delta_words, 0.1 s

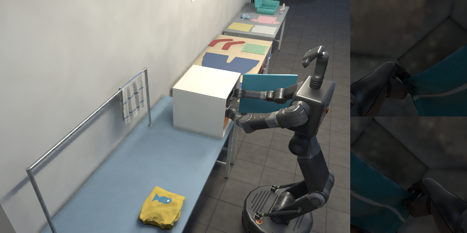R 284 1274 2084, -63 72 31, -64 -70 32, 2, tips 21 49 119, 24 69 128, 3 63 127, -12 54 122, -28 56 109. L 194 1261 1880, -80 52 30, 49 85 -19, 0, tips 16 -48 121, 22 -62 127, 4 -60 126, -13 -53 121, -28 -54 109. Base. Camera 1439, -1 58 82, 100 2 0

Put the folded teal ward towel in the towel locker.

R right 7 down 18 near 3 tipaway 0 close 2t500527483i495466486m502484492r500501500l500500500 L right 8 down 19 near 3 tipright 1t505467478i497528487m501514493r500500500l500500500
